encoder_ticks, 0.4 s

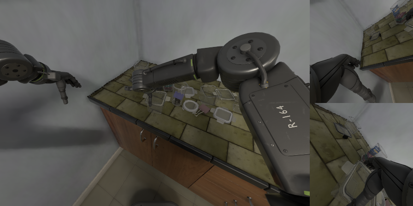R joints 112 1 -123 84 75 -73 100, 585 6 80, 3 -15 -99, 96 -28 7, 81, tips 12 -21 97, 18 98 98, 4 98 100, -10 98 98, -24 92 82. L joints 131 77 -117 119 79 -70 43, 485 327 194, 0 0 -100, -100 0 0, 81, tips 13 10 103, 18 -89 104, 3 -90 105, -11 -90 102, -24 -88 86. Torso joints 724. Base. Head 0 45. Camera 135 2 487, 71 0 -71, 0 -100 0
3319,2059,645,2999,2897,1219,3190,81,12,-21,97,18,98,98,4,98,100,-10,98,98,-24,92,82,3543,2927,720,3402,2952,1251,2542,81,13,10,103,18,-89,104,3,-90,105,-11,-90,102,-24,-88,86,724,0,0,2048,2046,2558

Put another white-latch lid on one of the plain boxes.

3314,2084,649,3008,2892,1238,3189,81,11,-20,98,19,94,100,4,96,101,-10,96,99,-24,92,82,3543,2928,720,3402,2952,1251,2542,81,13,10,103,18,-89,104,3,-90,105,-11,-90,102,-24,-88,86,724,0,0,2048,2046,2558
